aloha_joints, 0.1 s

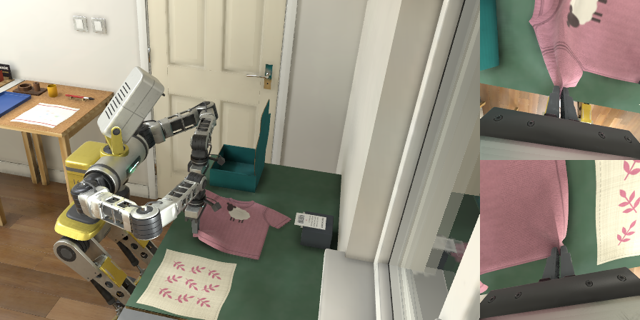R joints 101 29 -97 112 -81 85 -98, 374 -67 50, -1 0 -100, 0 -100 0, 5. L joints 106 44 -92 127 105 -90 83, 326 130 94, 0 0 -100, 0 -100 0, 5. Torso joints 260. Base. Camera 783 -1314 1124, -17 84 -51, 97 23 5
[1.857, 0.763, -1.613, 2.209, 1.831, -1.571, 1.443, 0.04, 1.762, 0.504, -1.696, 1.951, -1.420, 1.480, -1.714, 0.05, 0.260, 0.000, 0.000, 0.000]

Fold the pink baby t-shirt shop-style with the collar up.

[1.914, 0.754, -1.568, 2.174, 1.915, -1.622, 1.431, 0.06, 1.797, 0.513, -1.664, 1.972, -1.375, 1.513, -1.699, 0.06, 0.260, 0.000, 0.000, 0.000]
